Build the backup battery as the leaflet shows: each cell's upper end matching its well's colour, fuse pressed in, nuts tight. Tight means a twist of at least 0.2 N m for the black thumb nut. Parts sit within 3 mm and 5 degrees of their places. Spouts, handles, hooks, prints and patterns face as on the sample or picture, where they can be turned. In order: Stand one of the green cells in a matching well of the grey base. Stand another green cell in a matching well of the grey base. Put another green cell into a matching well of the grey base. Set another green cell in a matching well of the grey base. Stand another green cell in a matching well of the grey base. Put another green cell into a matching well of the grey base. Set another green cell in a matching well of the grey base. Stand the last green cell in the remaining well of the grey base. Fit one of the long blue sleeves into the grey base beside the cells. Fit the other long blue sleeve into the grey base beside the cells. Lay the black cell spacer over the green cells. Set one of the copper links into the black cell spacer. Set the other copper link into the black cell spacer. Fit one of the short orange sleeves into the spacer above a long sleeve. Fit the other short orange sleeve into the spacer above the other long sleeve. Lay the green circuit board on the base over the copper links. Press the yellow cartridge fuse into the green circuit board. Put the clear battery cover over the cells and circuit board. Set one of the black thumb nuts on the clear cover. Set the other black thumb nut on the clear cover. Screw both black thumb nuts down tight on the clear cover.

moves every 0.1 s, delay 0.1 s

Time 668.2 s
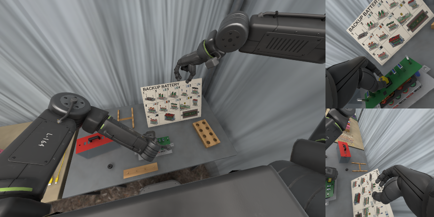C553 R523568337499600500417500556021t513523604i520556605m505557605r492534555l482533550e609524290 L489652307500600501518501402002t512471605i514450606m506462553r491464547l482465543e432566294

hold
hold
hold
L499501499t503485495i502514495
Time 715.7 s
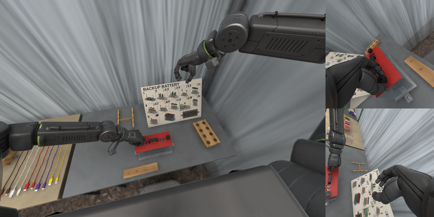C553 R523568337500600500417500556021t513523604i520556605m505557605r492534555l482533550e609523290 L469649302498600502402499478018t512477604i520447605m505446605r491464547l482465542e392563270

R496519492 L500500499500506500500t499487496i499505499m500508497
R493535486 L499500499500519501500t499490497i500503499m500507498
R491549481 L499500499500532501500t499488497i500504499
R489558477500499500500 L500500499499542501500t499487497i499505499m500508497
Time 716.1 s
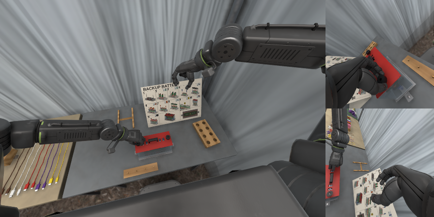C553 R521575334500600500417500556033t512516604i520562605m505562605r492534555l482533550e609525291 L468649302498600502400498490018t513477604i520446605m505446605r491464547l482465542e392562271

R488563475e493516514 L501499499499546500500t498487496i499507498m500510496
R487564475 L501499499499548500500
R487564475 L501499499499548500500t498486496m500509497
R488564474500499500500 L501499499499548500500i499505499e528505523
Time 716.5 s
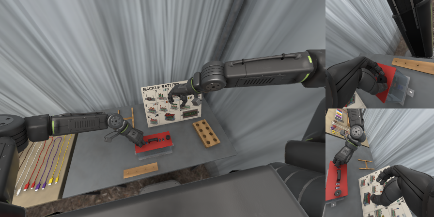C553 R518597327500600500417500555034t512516604i520562605m505563605r492534555l482533550e607530295 L469649302498600503409497541018t512477604i520447605m505446605r491464547l482465542e397565275

R488564474 L501499499499548501500
R488565474 L501499499499548501500
R488565475 L501499499499548502500e536501524
R489563475 L501500499499548502500e540490527
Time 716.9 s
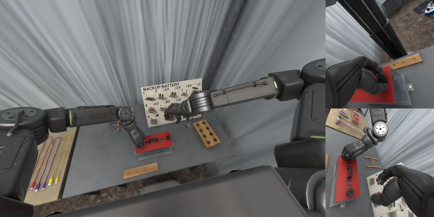C553 R514618319501600500416501555034t512516604i520562605m505563605r492534555l482533550e603542301 L469649301499600502444498583018t512477604i520447605m505446605r491464547l482465542e406567282

R490559477501499501500 L501500499499548502500e544482528
R493549482 L501499499499548502500e546477527
R495537488 L501499499500548502500e545479523
R498521494 L501499499500548502500
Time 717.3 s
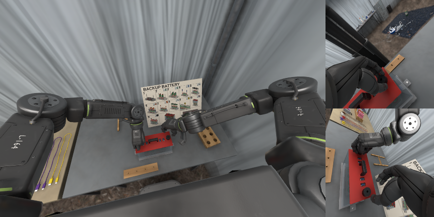C553 R510637312500600500416500554034t512516604i520562605m505563605r492534555l482533550e598558304 L469649301499600502495498600018t513478605i520447605m505447605r491464547l482465542e419562291

R499510496500500500500 L501499499500545501500e533490512
R500503498 L501500499499533501500
hold
R500499499
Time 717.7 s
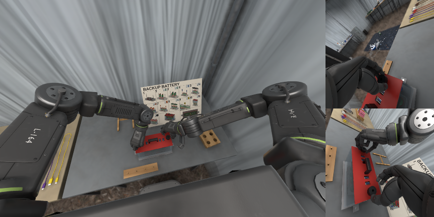C553 R510642311500600500416500554034t512516604i520562605m505563605r492534555l482533550e596563304 L468649301499600502540499592018t513477605i520447605m505447605r491464547l482465542e430558295

hold
hold
hold
L501499499501500500500
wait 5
R499499499
hold
Lt496485495
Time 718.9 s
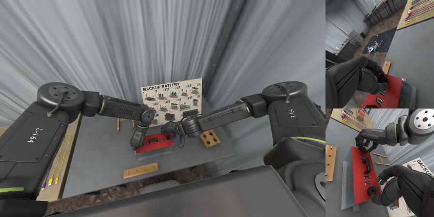C553 R510641311500600500416500554034t512516604i520562605m505563605r492534555l482533550e596563304 L468649302499600502543499590018t513477605i520447605m505446605r491464547l482465542e431558296

hold
hold
R501507498t500501500 L500499499500498500500t498493498i499503499m500504498
R501514498t501506500i499498500m500497500r500500499 L499499499499493499500t501500500i500501500m500501500
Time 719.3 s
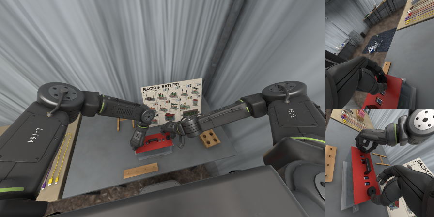C553 R510641311500600500416500554034t512516604i520562605m505563605r492534555l482533550e596563304 L468649302499600502543499590018t512477604i520447605m505446605r491464547l482465542e431558296

R501519499t500501500i500499500m500498500r500499500 L499499499499475498500t501501500i500499500m500499500
R501519499t500503500i500499500 L499499499500455499500t501501500i500498500m500499500e473506491
R500513499t500509499i500495500m500495499r500500498l500501499 L499500499500441499500t500502500i500498500m500498500
Rt500501500i500500501m500499500r499500500l500500501 L498500500500435500500t500503500i500497500m500498500e459503483
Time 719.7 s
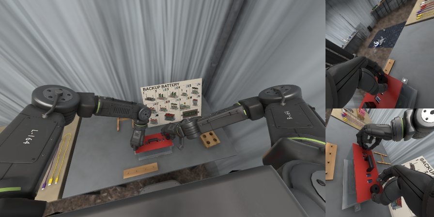C553 R510647311500600500416500554030t513519604i520561605m505561605r492533555l482533550e595566304 L468649302500600501521499598022t513479605i521445606m505444606r491464547l482465542e426559294

Rt500497501m500501501l500500501 L498500499500433499500t500504500i500495500m500495500r500501503l500501503
Rt500495501i500502500r500500501 L498499499500432499500t500502500e453499475
Rm500501500 L499499499500431499500r500502506l501502505
Rt500499500 L499499499500431499500r500501503l500501502e454500468
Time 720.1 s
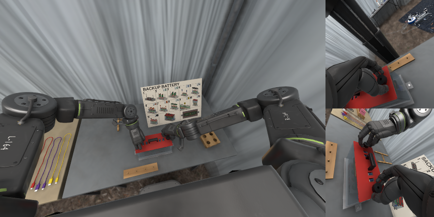C553 R510648311500600500416500554029t513519604i520561606m505560606r491533555l482533550e595567304 L468649302500600501448499586029t513482605i520440606m505440606r492465549l482466545e412560288

L499499499500431499500t500499500l500500501
L499499499500434499500r500500502l500500501e466494472
L500498499500449499500e477494480
L502498498501466498500
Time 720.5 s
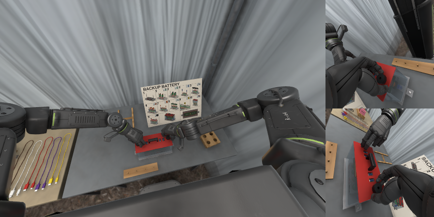C553 R510648311500600500416500554030t513518604i520561605m505560605r492534555l482533550e595567304 L468649302498600500403498524030t513482605i520439606m505439606r492466552l482467547e399558278

L502498499501478498500r500500502l500500501
L502499499501484499500l500500501
L500500499500485500500l500500501e512480513
L500500499500486500500l501500501
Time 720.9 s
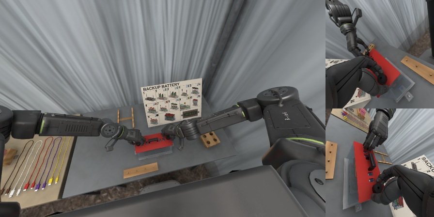C553 R510648311500600500416500554030t513518604i520561605m505560605r492534555l482533550e595567304 L468649302500600501401500490030t513482605i520439606m505439606r492466555l482467549e397554277

L503499496499486499500e497501497
L503498496499486499500e484519483
L500499497500485500500l500500501e475531472
L499500498501476500500
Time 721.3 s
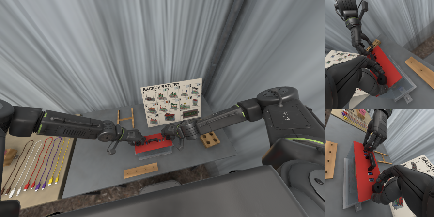C553 R510649311500600500416500554030t513518604i520561605m505560605r492534555l482533550e595567304 L468649301500600499403500474030t513482605i520439606m505439606r492466555l482467549e396553277

L499500499501462500500e474562447
L498500500501447501500
L496499502501437501500
L496498503502432500500e509557468
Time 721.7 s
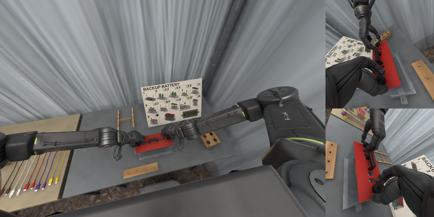C553 R510648311500600500416500554030t513518604i520561605m505560605r492534555l482533550e595567304 L469649301500600499419499442030t513482605i520439606m505439606r492466555l482467550e389571262

R501500499 L498498502502431500500e521550486
L499498501503440500500e525539499
L501498500502461500500
L501499499
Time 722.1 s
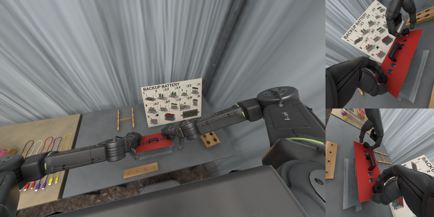C553 R510648311500600500416500554030t513518604i520561605m505560605r492534555l482533550e595567304 L468649302500600499481499402030t513482605i520439606m505439606r492466555l482467550e393588255

hold
hold
hold
hold
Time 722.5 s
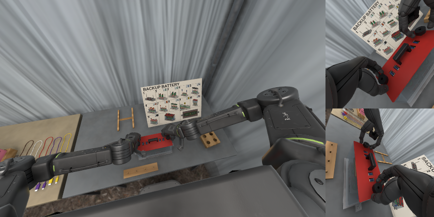C553 R510648311500600500416500554030t513518604i520561605m505560605r492534555l482533550e595567304 L468649302500600500497500400030t513482605i520439606m505439606r492466555l482467550e396591255

hold
hold
L501500499
hold
L501500499
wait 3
Re505510493
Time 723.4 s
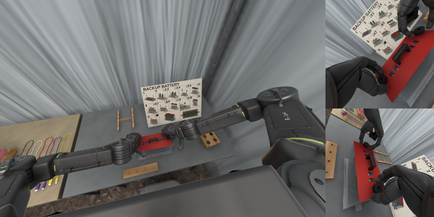C553 R510648311500600500416500554030t513518604i520561605m505560605r492534555l482533550e595567304 L468649302500600500497500400030t513482605i520439606m505439606r492466555l482467550e396591256

Re509519486
Re512525481
Re512526479
Re510524480
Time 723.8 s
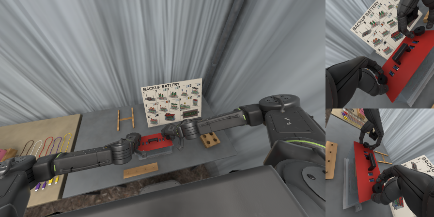C553 R510648311500600500416500554030t513518604i520561605m505560605r492534555l482533550e598572301 L468649302500600500497500400030t513482605i520439606m505439606r492466555l482467550e396591256

hold
hold
hold
hold
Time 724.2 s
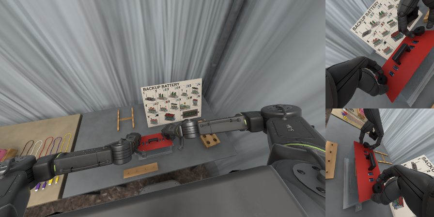C553 R510648311500600500416500554030t513518604i520561605m505560605r492534555l482533550e600578296 L468649302500600500497500400030t513482605i520439606m505439606r492466555l482467550e396591256

hold
R500499499500498500500 L501499500500502500500
R500499499500493500500 L502499500500504500500
R499500498500475500500 L501499500500505500500
R499500498500459500500 L500500500500505500500
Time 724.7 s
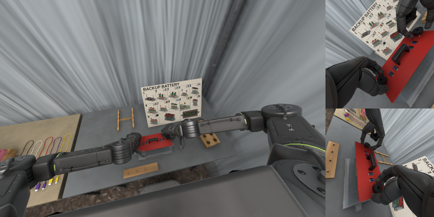C553 R510649311500600500413500550030t513518604i520561605m505560605r492534555l482533550e600577296 L469649302500600500494500400030t513482605i520439606m505439606r492466555l482467550e396591256

R499499500500456500500 L500500500500504499500
R500498501501462501500 L500500499500503499500
R500498501500468501500 L500499499500503500500
R501498502501472500500e464455529 L500499498500503500500
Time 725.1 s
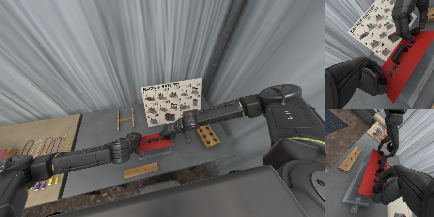C553 R510649310500600500400500504030t513518604i520561605m505560605r492534555l482533550e595565304 L469649302500600500490500401030t513482605i520439606m505439606r492466555l482467550e395590256

R502499504502470499500e478483515 L500499498500503500500
R501499503501461499500e494514501 L500500499500503500500
R500499499500450500500 L501499499500504500500
R500497497498442501500 L501499499500505500500
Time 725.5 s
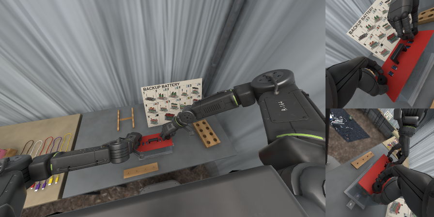C553 R510649312502600502406503467030t513518604i520561605m505560605r492534555l482533550e588557311 L469649302500600500486500401030t513482605i520439606m505439606r492466555l482467550e395589256

R499498497498437501500e469520509 L500499499500505500500
R498498498499436501500 L499500499500505500500
R498499498499435501500e450504516 L499500499500505500500
R499499498500435500500e446498516 L499500499500506500500
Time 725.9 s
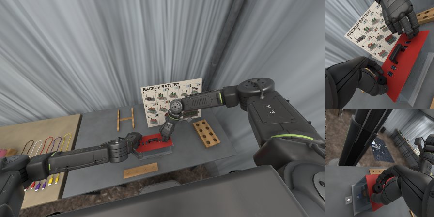C553 R510649311500600500450501413030t513518604i520561605m505560605r492534555l482533550e580565312 L469649302500600500481500402030t513482605i520439606m505439606r492466555l482467550e394588255

R500499499500435500500e442489515 L500499499500506500500
R500499499501435499500e437483513 L501499499500506500500
R501499500501435499500e435476510 L501499499500505500500
R501499500501435499500e441477505 L500500499500505500500
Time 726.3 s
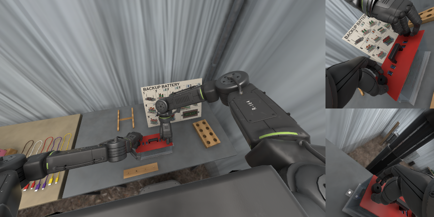C553 R510648311499600500522500403030t513518604i520561605m505560605r492534555l482533550e562563317 L469649302500600500474500403030t513482605i520439606m505439606r492466555l482467550e393587255

R502499500501439499500 L500500499500505500500
R502499500501457499500
L501499499
hold
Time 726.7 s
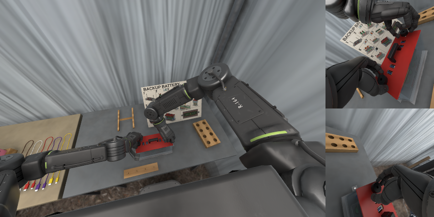C553 R510648311500600500575500434030t513518604i520561605m505560605r492534555l482533550e547557319 L469649302500600500469500405030t513482605i520439606m505439606r492466555l482467550e393586255

hold
hold
Rt500501500 Lt500499500i499501500m500501500
R501500498500502500500t500505500i500495500m500495500 L501500499501502500500t500495500i499506500m500506500
R501500498500507500500 L501500499500507500500
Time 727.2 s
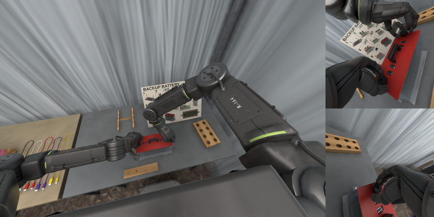C553 R510648311500600500577500436030t513518604i520561605m505560605r492534555l482533550e545557318 L469649302500600500469500405029t513481605i520439606m505439606r492466555l482467550e392586255

R502500498500524500500t500505500i500495500m500495500e511503501 L501500499500524500500t500495500i500505500m500505500
R502500499500543500500t500502500i500500499m501500500 L501500499500542500500t500496499i500501499m500501499e489467512
R502500499500556500500t501508498i500498499m500499499r500500499l500500499 L501500499500555500500t501490497i500503499m500503498r500500498l500500498
R502500500500560500500t502515496i499495499m500496498r500500497l500500498 L501499499500557499500t501484495i499506498m500506497l501500498
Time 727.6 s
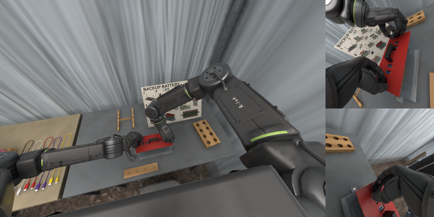C553 R510648311500600500561500421023t512520605i520556605m505555605r492534555l482533550e549557319 L469649302500600499448499414020t513478605i520445605m505444606r492466555l482467550e390581257

R502500500499549500500t502518494i499493498m500494497l501500498e535504498 L501498501500545499500t500485495m500507497r500500497e507446540
R503499499499534500500l501500498 L501497502501531499500t500484495i499508498m500509497l501500498
R503499498500522501500t505517495i499492498m500494498r500500498l501500498 L501497501501520499500t499484495r500500498
R502499498500517500500t506517495r500500498 L501497501500516500500i499506498r500500498l500500498
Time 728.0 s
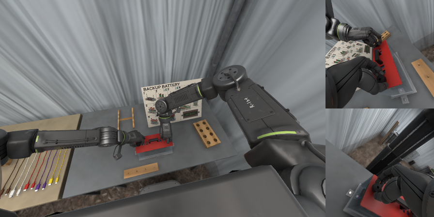C553 R510649311501600500508500400017t509524604i520554604m505553604r492534553l483533548e560559318 L469649301500600500411500454017t515476604i519447605m505446604r492466553l483467548e391565267

R502499498500515500500t507517495r500500498l500500498 L501498500500515500500r500500498l500500498
R502499498500515500500r500500498l500500498 L501498500500514500500m499507497r500500498e525463531
R503499498500515500500e517507496 L501498500500514500500e526467528
R503499498500515500500t508518495r500501498l500500498 L502498501501513501500t497483494r500500498l500499498
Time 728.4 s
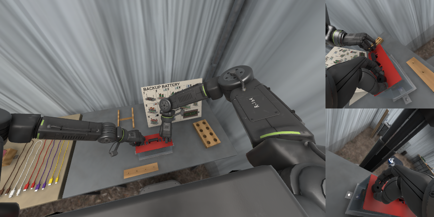C553 R510649311501600500490500401017t509524604i520554605m505552604r492533550l482533546e565559318 L469649301501600499404501471017t515476604i519447605m505446605r492466550l482467545e396555276

R503499498500518501500 L502498501501516501500
R503499498500530500500 L502498501501529501500e486540481
R502499498500544500500 L501498500500543500500
R503499498500555500500t509518494r499501499l500501499e539494489 L501497500500554499500t495484495i499507498r500499499l500499499
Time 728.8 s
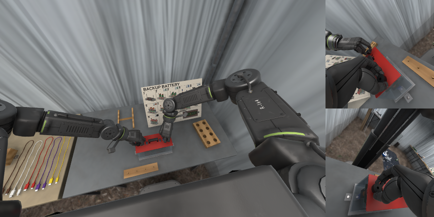C553 R510649311500600500468500405017t509523604i520553605m505552604r492534548l482533544e571561316 L469650302499600500401499490017t516476604i519446605m505446605r492466548l482466544e398555277

R503499498500560501500e542493486 L502497501499559498500
R503499498499557501500e538497485 L503497501499555498500
R503499498499551501500e530498487 L503497500499549499500
R503499497500546501500e518490493 L503497500500544499500t495486495i499509497r499499499
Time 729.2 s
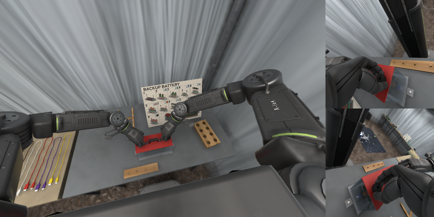C553 R510649311501600501418501443017t510524604i520554605m505553604r491535548l482534543e584559312 L469649302499600500413500550017t515475604i520445605m505445605r492465547l482465543e401566278

R502499496500541501500t508516495i499491497r500501499l500501500e513491495 L503497500500540500500
R501498493499536502500e521512487 L503497500500536500500e529497520
R500498493499533502500e530533476 L503497500500533500500
R501499494499532501500 L504497500500531500500
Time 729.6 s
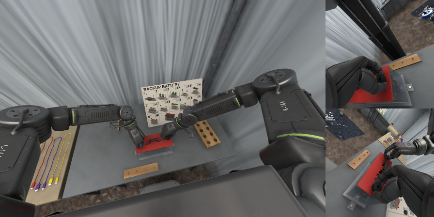C553 R511649311501600500401502488017t511524604i520555605m505553604r491536547l482535543e590557309 L469649302500600500446500584017t513475604i520446605m505445605r491465547l482465543e410566284

R501499495500540500500 L504497499501538500500e533488520
R501499495501550500500 L504497499501548500500e548478527
R502499496501560500500t505517495i499493498 L503497499501557500500e552475526
R502499497502564501500 L503497499500560501500
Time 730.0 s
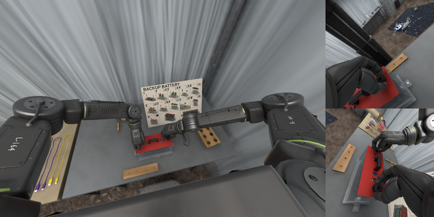C553 R510649310502600499405502531017t509524604i520554604m505553604r491536547l482535543e600572298 L469649301501600500485500599017t513475604i520446605m505444605r491465547l482465543e419563290

R501498497502552501500 L503497499500548501500e537489513
R500498497502532501500 L503497498500529501500
R500498498501514501500
hold
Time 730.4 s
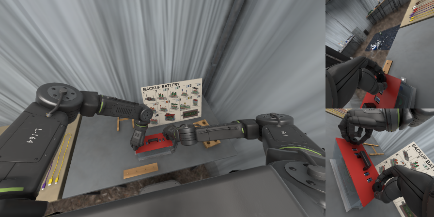C553 R510649311501600499439501579017t508526603i521555605m505555605r491536547l482535543e599586291 L468649302500600500539500592017t513475604i520446605m505444605r491465547l482465543e431558295

hold
hold
R499499498501498500500t504509497i499494498m500494498 L501498497500499500500t497491498i499505499m500506498
R499499499501493500500t501502500i500499500m500499500 L501498497500494500500t499498500i500501500m500501500
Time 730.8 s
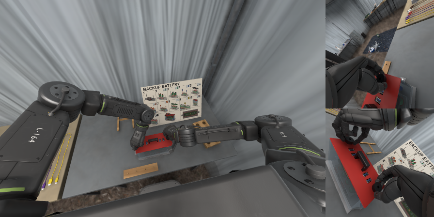C553 R510648311500600500442500581017t509526604i521555605m505555605r491536547l482535543e599587291 L469649302500600500543500590017t513475604i520446605m505444605r491465547l482465543e432557296

R499499499501475500500t500499500i500501500m500501500 L501498497500477500500t500501500i500499500m500499500
R499499498500457500500t500499500i500502500m500502500e508467515 L500498497500459500500t500501500i500498500m500498500e475505492
R499500498500443500500t500499500i500502500m500502500 L500499498500446499500t500501500i500498500m500498500
R499499499499440500500t500498500i500502500m500502500 L499499499500441499500t500501500i500498500m500497500e463503486
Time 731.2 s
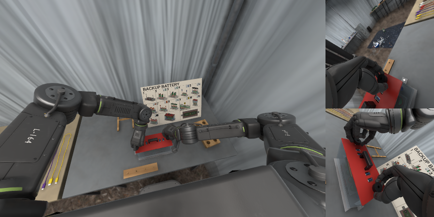C553 R510649311501600500424500565021t509524604i521557605m505557605r491536547l482535543e599583293 L468649302500600501523500597022t514478605i521444605m505443605r491465547l482465543e428558295

R499498500500447501500t500497500i500503500m500502500 L498500499500448499500t500502500i500498500
R499497501500456502500i500501500 L498499499500456500500t500502499
R501497502500464501500e464448536 L499499498500464500500t500501499e470508483
R502498504501466499500m500499500e471470524 L500499498500465499500t500501500r500501502l500500501
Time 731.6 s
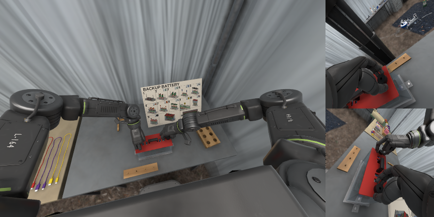C553 R510649310500600499400500507027t509521604i521560605m505560605r491536547l482535543e596566304 L468649302500600501463499593026t513480604i521441605m505440605r491465547l482465543e417559290

R501499504502461499500e484501509 L500499498500461499500i499499500r500501505l500502504
R499499500500453500500t501498500m500499500r500500501l500499502e489520502 L499500499500455499500t500501501m500499500l500501503
R499498497499445501500t502498500i499501500m500501500r500498505l500499503 L500499499500449499500l501502503
R499497496498440501500 L500499499500444500500t500501500r500500502l501501503
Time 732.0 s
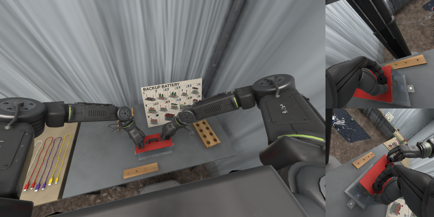C553 R511649312502600501407502464027t509520604i521560605m505559605r491536547l482535543e589561309 L469649302500600501426499568028t513481604i520440605m505440605r491466551l481466546e407560284

R499498497499442501500e465513512 L499499498500446499500e471497476
R498498498499449501500t501500500r500500502l500500501 L499499499501451499500r500500502e476499478
R499499499500455500500t502500500r500500502l500500502 L500499499501456499500r500500502l500500502e486493488
R499499499500460500500e465499511 L501499499500461499500e493489495
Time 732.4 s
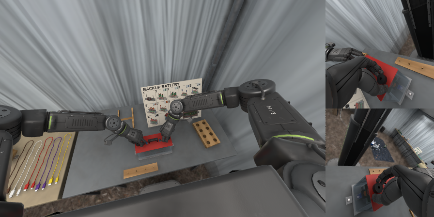C553 R510649311500600500447500415029t511519604i520560605m505560605r491534552l481534546e580566312 L468649302499600501401499513029t513482604i520440605m505439605r491466553l482467548e397559276

R500499499500464500500r500500502 L504498497499466498500r500500502e489506487
R501499499500467500500r500500502l501500501 L504498497500469498500e480528471
R500500499500468499500e468492508 L502499497500470499500
R500500498500465499500e462486509 L499499499501466500500
